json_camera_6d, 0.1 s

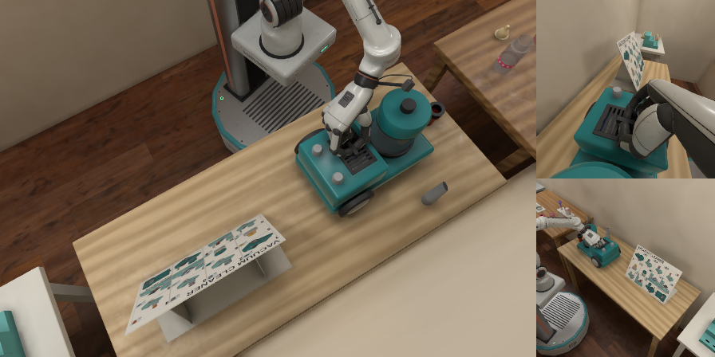R 239 -77 1042, 25 68 68, -88 46 -14, 0, tips 26 51 153, 28 78 156, 9 64 89, -14 61 79, -31 59 72. Base. Camera 1133, -4 -34 -94
{"arm": {"position": [0.239, -0.077, 1.042], "rotation": [0.413, 0.564, -0.715, -0.875, 0.463, -0.140], "gripper": 0.000, "thumb": [0.026, 0.051, 0.153], "index": [0.028, 0.078, 0.156], "middle": [0.009, 0.064, 0.089], "ring": [-0.014, 0.061, 0.079], "little": [-0.031, 0.059, 0.072]}, "base": [0.000, 0.000, 0.000]}

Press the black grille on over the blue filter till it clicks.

{"arm": {"position": [0.239, -0.070, 1.059], "rotation": [0.415, 0.571, -0.708, -0.876, 0.462, -0.141], "gripper": 0.000, "thumb": [0.026, 0.064, 0.148], "index": [0.029, 0.066, 0.149], "middle": [0.009, 0.064, 0.089], "ring": [-0.015, 0.060, 0.079], "little": [-0.030, 0.059, 0.072]}, "base": [0.000, 0.000, 0.000]}
